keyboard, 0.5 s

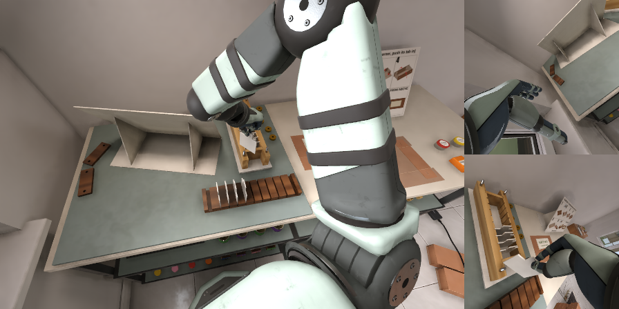R 52 450 421, 6 100 2, 75 -6 66, 0, tips 12 34 104, 14 45 105, 6 37 53, -9 35 47. L -467 321 39, 0 100 -1, 29 -1 -96, 81, tips 13 10 103, 18 -89 104, 3 -89 105, -11 -90 102. Base. Head -31 53. Camera 672, 0 80 60, 100 0 0

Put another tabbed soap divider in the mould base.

R> a1 f3 w61 k1 q20 l1
